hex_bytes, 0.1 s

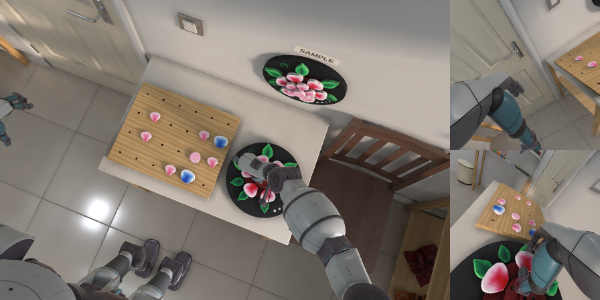R 94 1352 237, 0 100 2, -74 -1 67, 26, tips 25 26 134, 25 90 135, 9 56 79. L -701 1176 369, 0 100 1, -36 1 -93, 119, tips 22 14 152, 30 -130 154, 6 -130 154. Base. Camera 1412, 0 97 23, 100 0 0

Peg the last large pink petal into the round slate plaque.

7FF7FA80D800800800E79800800800800800800800800800800800800800800800000800800800800800800800800800800800800
